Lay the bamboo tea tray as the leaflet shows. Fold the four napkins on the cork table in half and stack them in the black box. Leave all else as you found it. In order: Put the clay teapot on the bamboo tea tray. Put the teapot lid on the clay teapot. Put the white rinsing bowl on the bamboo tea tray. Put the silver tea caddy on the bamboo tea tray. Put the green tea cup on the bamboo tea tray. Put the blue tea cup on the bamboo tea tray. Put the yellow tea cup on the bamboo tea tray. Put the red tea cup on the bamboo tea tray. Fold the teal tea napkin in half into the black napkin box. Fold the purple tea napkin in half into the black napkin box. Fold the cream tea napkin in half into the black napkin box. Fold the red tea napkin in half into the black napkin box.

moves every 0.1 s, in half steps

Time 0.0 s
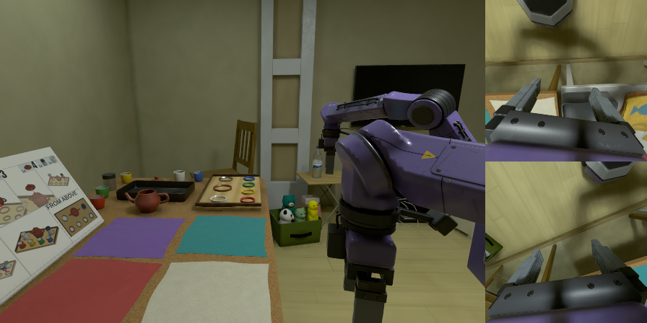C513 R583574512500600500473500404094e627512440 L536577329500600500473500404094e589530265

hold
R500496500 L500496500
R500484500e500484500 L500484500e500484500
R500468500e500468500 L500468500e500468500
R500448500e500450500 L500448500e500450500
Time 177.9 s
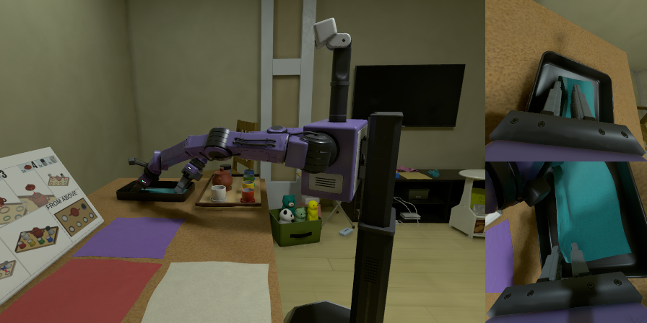C513 R427601526443579476510535593022e538547565 L379600533433568530510469594022e479539467

R500456478497502510500 L500450478
R504444479501502507506 L504436479500500500507
R510436485 L510424485500500500500
R514430489506500501504 L516418486498500499503
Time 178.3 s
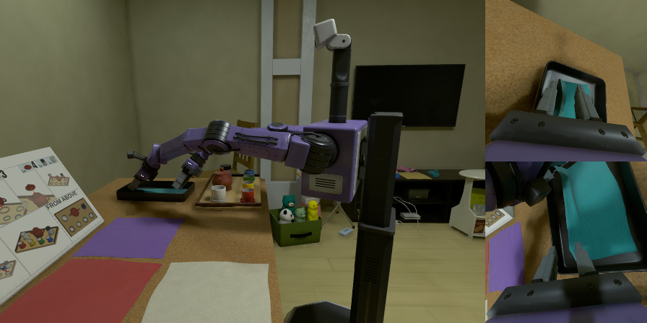C513 R427593523440576476510536593035e538542567 L379592530433568529510469595035e479532462

R518426491e505454516 L518416491
R522424493507500499500e505456516 L518414491498500499503
R523422494506500496500e507456513 L516414495
R522422496508500497504 L515414497497500501500
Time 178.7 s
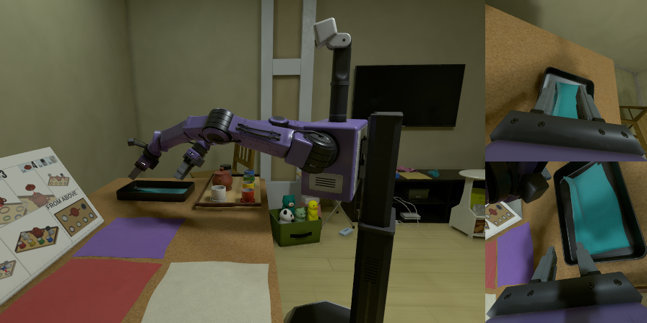C513 R430582522440577479510533594039e539535570 L382579528433568529510470595041e480523458

R522422496507498495500 L515416497e509462482
R522428496507498495500 L514418498496500500500e509470487
R521434498 L513428497496500500500
R519444498505500496500 L511438501496500500503
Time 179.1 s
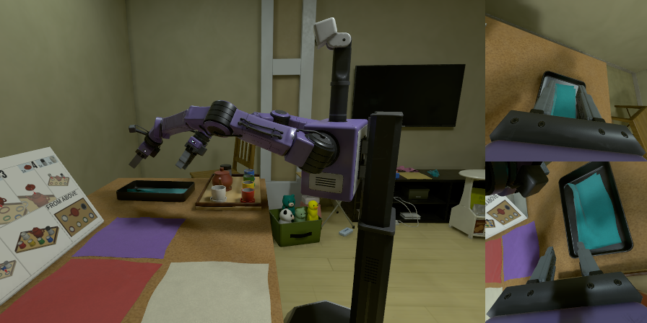C513 R434571521442579481510529595043e540528570 L384567528433569528510471595041e482518456

R513456500504500497500 L507452499
R509470500 L504466500
R504480500 L503480499
hold
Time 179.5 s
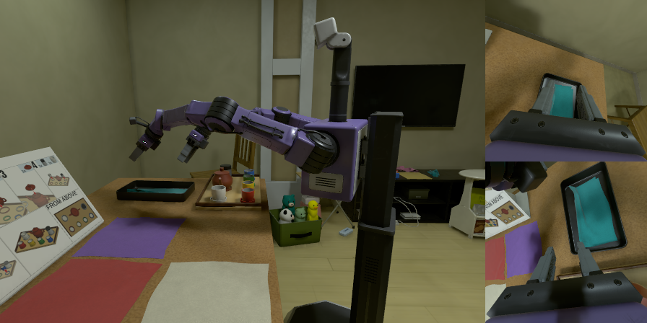C513 R435565521443580483510528596043e541525570 L385560528433569527510473596044e483516456

hold
hold
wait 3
R505500507501498498500 L499506502497500501497
R509502514503496495496 L497514501496500503490
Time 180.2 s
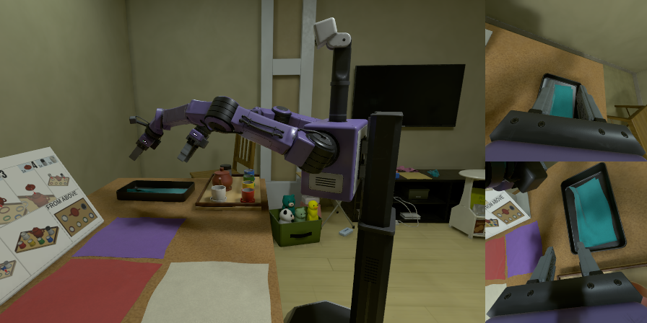C513 R436564521443580483510528596043e541525570 L385560528433569527510473596044e483515456

R518502527506492492500 L494530504492500503500
R524502537508488488491 L493544505489500503489
R533502553510484485500 L489560508486500506500
R540502566512480481494 L486574509483500507488
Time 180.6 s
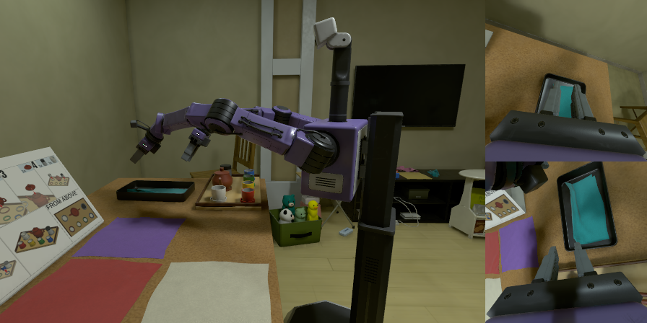C513 R439565526448584483506524597032e542524573 L384566528432569523510478597023e483517459

R547502576515478479500e509502543 L484586510479500510500
R550502582517476475494 L482592509478500509495
R550502582517476475500 L482592509477500511500
R550502582515476474495 L486588506478498509495
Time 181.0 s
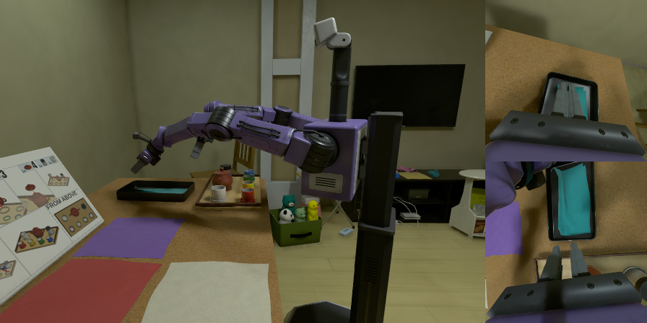C513 R446565538460590485497516599020e544524580 L381579530429568516511489599003e482524466

R546502573514478478500 L488576505482500509500
R540500566513482480497 L490564502486500506500
R533500555511484483500 L492550498488500505500
R528500546510486485497 L496540495491500504500
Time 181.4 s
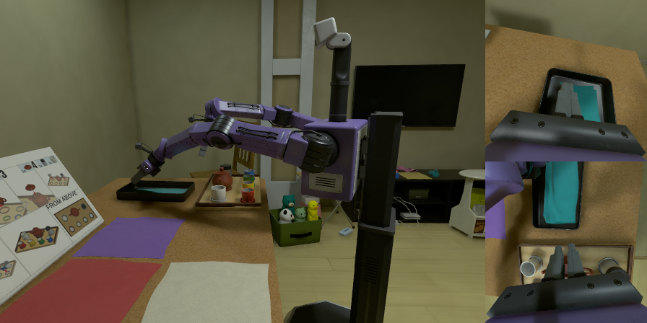C513 R452565548472595487488510599012e546523584 L380590530426567509511498599000e482531473

R526500542509488487500 L496534495494500504500
R526500541509488487500 L496532495494500504500
R525500540508490488500 L496532495494500504500
R525500540508490488491 L497532496494500504500
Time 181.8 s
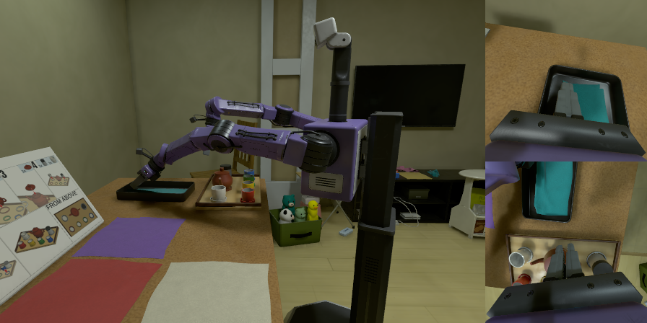C513 R456565555479597490482506598008e547523586 L379595529425566507511502599000e482535475

R523500539508490488500e503504511 L496532495494500504500
R523500539508488488500 L496530495494500504500
R521500533507490490500 L497528496
R517500529505492491500 L497520496495500502500
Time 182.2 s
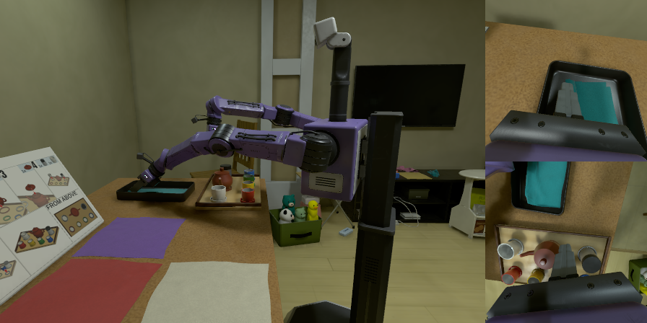C513 R459565560485599493477503597000e547523588 L378600529424564505511506599000e483538477

L499514497
hold
hold
hold
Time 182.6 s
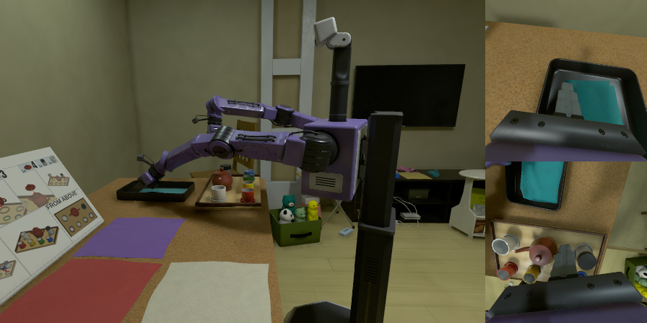C513 R461565563488599494475503597000e548523588 L378602528423564504511507599000e483540477

hold
R502500501 L502490501e497498489
R504500505503498499500 L504478502503500499500e497484485
R507500508 L504460502506500496500
R509500514504496497500 L508440502510498494500
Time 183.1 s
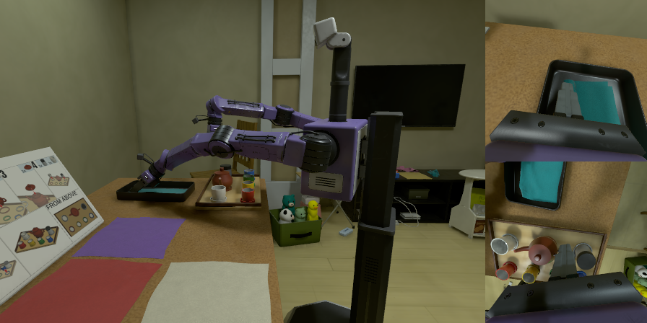C513 R461565563488599494474502597000e548523588 L378600529424565504511506599000e482538476

R510500516505496496500 L521428504511496488500
R511500517503496495500 L538420506512492481500
R510498516503496495500 L557428507509488473500
R509498514502496496500 L574438509508484466500
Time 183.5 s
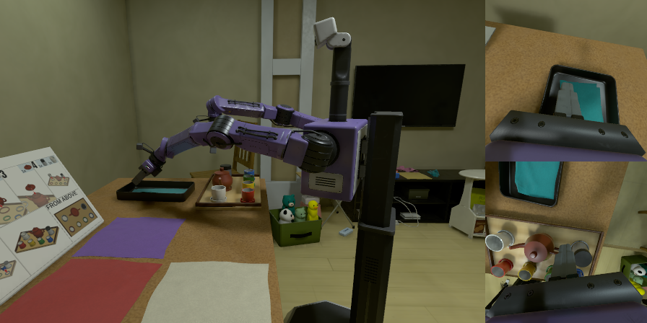C513 R462565565490599496472501596000e548523589 L382588529429570506508500600000e482529472

R508498511 L588448509506480462500
R506500510501498498500 L594456510505478460500
R504500509502498496500 L598458510504478457500
R504500509 L598460510504478457500
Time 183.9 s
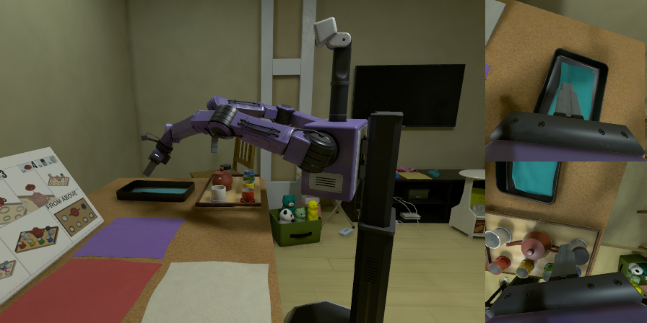C513 R464565567492600496471501596000e549523590 L396581531443582502497496600000e484521470

R505500507504498497500 L600460511505478455500e510476498
R505500507 L600460511505478455500e509480500
R505500507503496499500 L600458511505478455500
R504500509501496498500 L600458511504478457500
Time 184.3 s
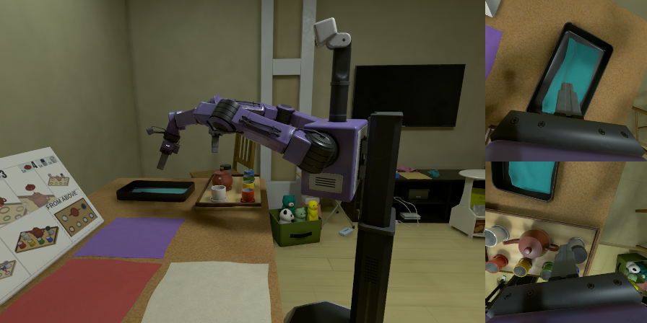C513 R464565568493600498470500595000e549523590 L411575532463593499484495599000e485517469

R505500507 L597458512503480459500
R505500507502498496500 L593460512503480459500
R505500507 L582466511503482463500
L570470509502484470500
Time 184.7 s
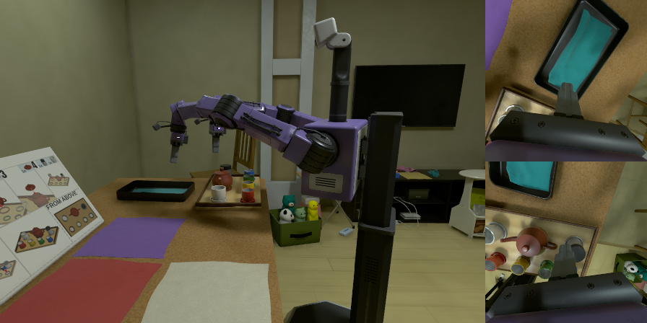C513 R465565569494600498468500595000e549523590 L425569534483599498473497596000e487514470

R503500504 L552478504503488477500
L537484503502492483500
R501498503500498500500 L521490502
hold
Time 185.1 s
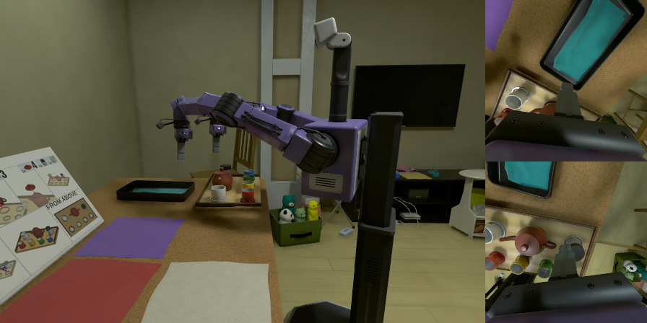C513 R465565570495600499468499595000e549523590 L431566535494600499468499595000e488512470

L506498501
R500500500
hold
hold
hold
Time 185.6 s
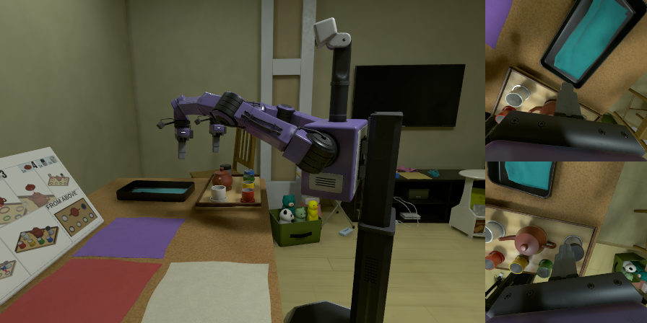C513 R465565570495600499467500595000e549523590 L432565535495600499468500595000e488512470

B500500506
B500500517
B500500532
R498500495 L498500495 B500500544
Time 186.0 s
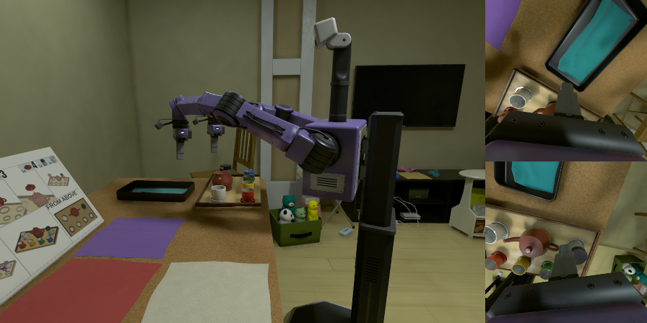C513 R462565565495600498464500593000e545523588 L431565529495600498464500593000e489512466

B500500555
L498500495 B500500564
B500500572
R501498498 L500500496 B500500578
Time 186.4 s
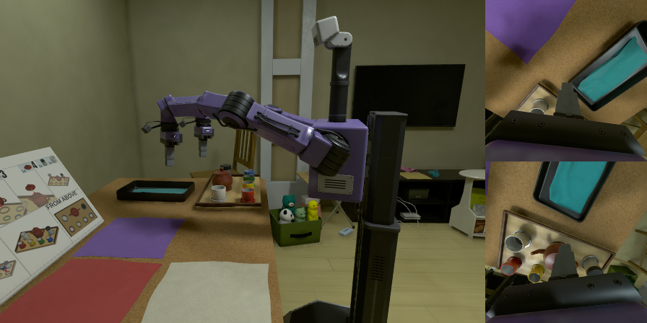C513 R452565541495600497448500585000e529523578 L427566499495600497448500586000e495512447

B500500581
R500498496 B500500583
B500500582
L502498501 B500500579
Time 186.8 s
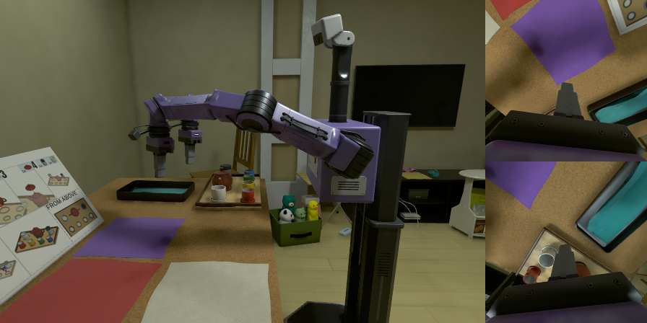C513 R445565506496600497430500571000e512523560 L430566460496600497430500571000e509512425

R502500501 B500500574
L501498503 B500500567
R501500503 B500500558
B500500547
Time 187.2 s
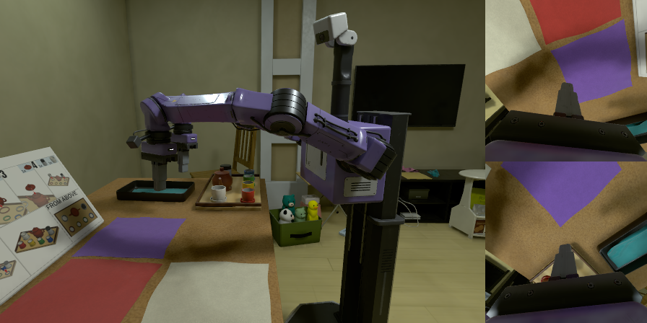C513 R446565477497600496417499556000e501523543 L440566429496600496418499557000e524512410

R500500504 L500500504 B500500535
B500500523
L499500506
R499500506 L497500505
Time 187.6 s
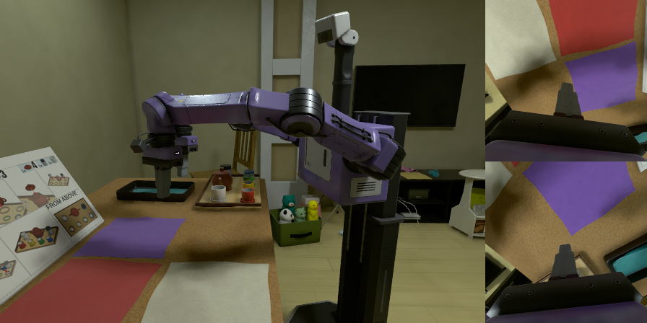C513 R447565466497600496413499550000e497523536 L446566418497600496414499550000e530512405

hold
hold
R500498500
hold
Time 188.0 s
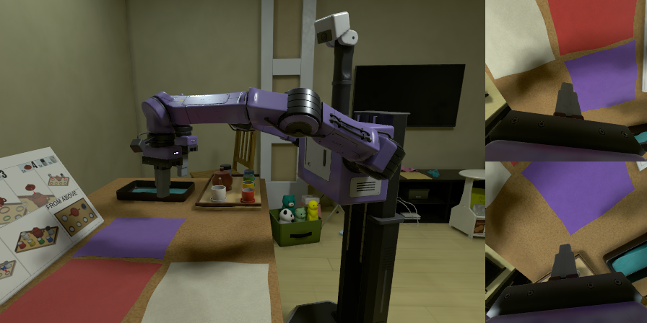C513 R447565467497600496414500550000e497523537 L445566419497600495414500551000e529512406

hold
hold
hold
R498510499 L497510501
R496524500 L496522500
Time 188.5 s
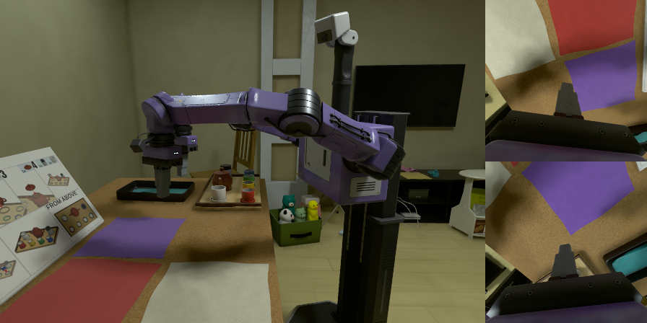C513 R447565467497600496414500550000e497523537 L445566419497600495414500551000e529512406

R492546498 L491544500
R487566498 L488566501
R481588497 L483588503
R477606497 L479606502
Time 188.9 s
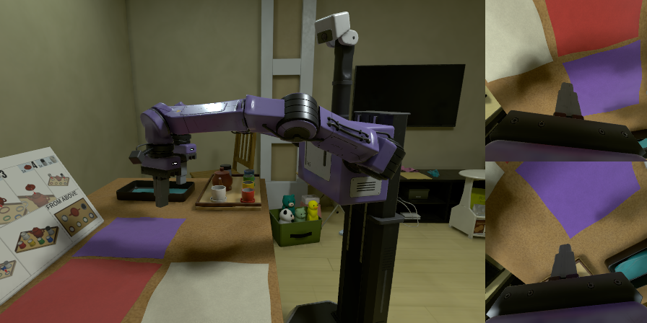C513 R446574467497600496414500550000e496526537 L443574419497600495414500551000e528516406

R475616496 L477616502
R475620496e492564485 L477618502500500500500
R481612497500500500500e494562486 L480610503
R485598499 L484596501
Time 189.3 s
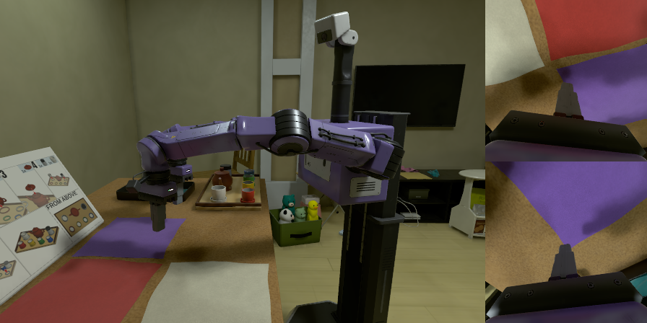C513 R442592466497600496414500550000e495535534 L440592419497600496414500551000e523525408

R491580500 L490580502500500500500
R493566501 L493566501
R496552500 L497552501
R497540501 L497540501
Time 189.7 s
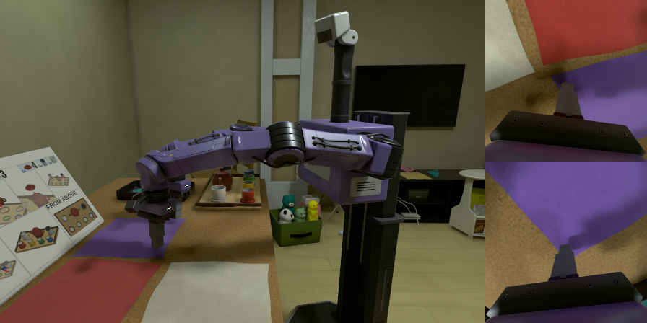C513 R440603466497600496414500550000e495541533 L438603419498600496414500551000e521531410

R500528500 L500528500
R500520500 L500520500
L500514500
hold
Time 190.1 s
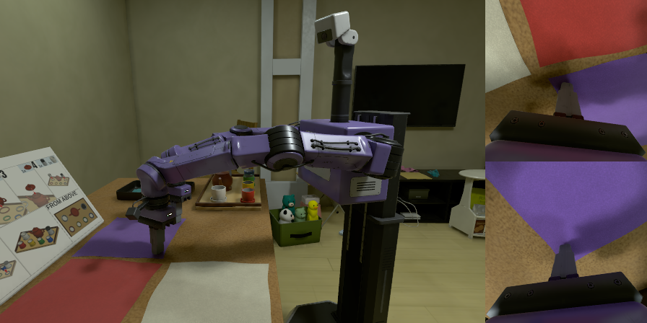C513 R440606466497600496414500550000e495543532 L438606419497600496414500550000e521533411

R500506500
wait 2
R506506501 L507508499
R515506501 L515506501
R529506501 L529506501e516476465
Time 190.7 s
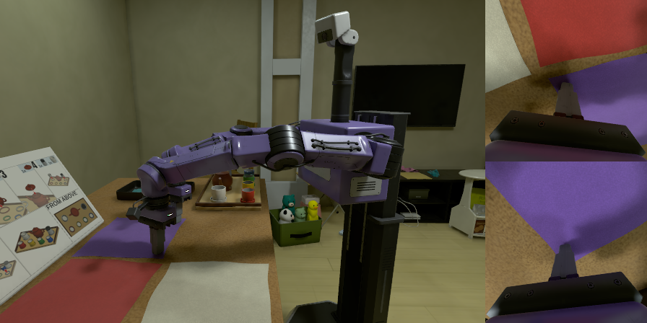C513 R441606466497600496414499550000e495542533 L438606419497600496414499550000e521532410

R542506501 L542506501
R555506501 L554506501
R563504501 L563506501
R569504502e493492544 L570506500
